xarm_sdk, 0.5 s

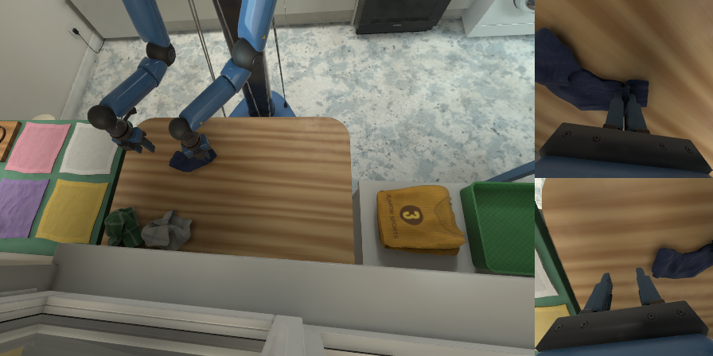R 447 -334 229, 0 0 -100, -9 100 0, 43. L 444 -113 155, 0 0 -100, -46 89 0, 10. Base. Camera 812 276 1028, -31 -14 -94, -8 99 -12
right.set_servo_cartesian([447.2, -333.9, 229.3, -179.8, 0.0, -174.9])
right.set_gripper_position(390)
left.set_servo_cartesian([443.6, -113.4, 155.4, 180.0, 0.1, -152.6])
left.set_gripper_position(87)
base.move(0.0, 0.0, 0.0)

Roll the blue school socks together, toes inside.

right.set_servo_cartesian([447.9, -334.0, 228.9, -179.8, 0.0, -174.9])
left.set_servo_cartesian([442.7, -113.2, 154.6, 180.4, 0.2, -153.1])
left.set_gripper_position(42)
base.move(0.1, 0.2, 0.0)
